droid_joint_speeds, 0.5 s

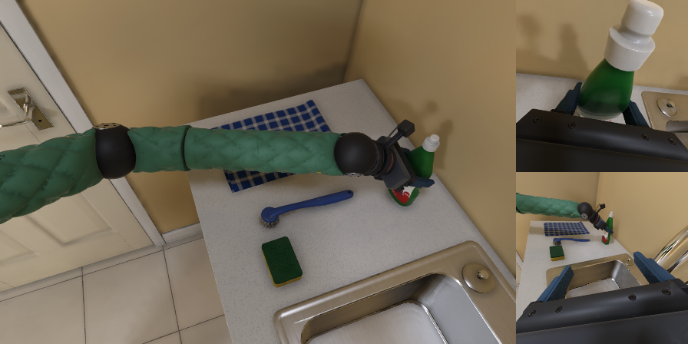R joints 25 23 -16 114 69 -62 129, 792 -85 250, 47 83 -28, 85 -35 39, 110. L joints 51 36 -49 75 -149 39 30, 1089 329 108, 86 -12 -50, -13 -99 0, 66. Torso joints 825. Camera 607 24 758, 17 54 -83, 95 -32 -2

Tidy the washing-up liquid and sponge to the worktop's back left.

[0.00, 0.00, 0.00, 0.00, 0.00, 0.00, 0.00, 0.00, 0.00, 0.00, 0.00, 0.01, 0.01, 0.01, 0.00, 0.46, 0.000]
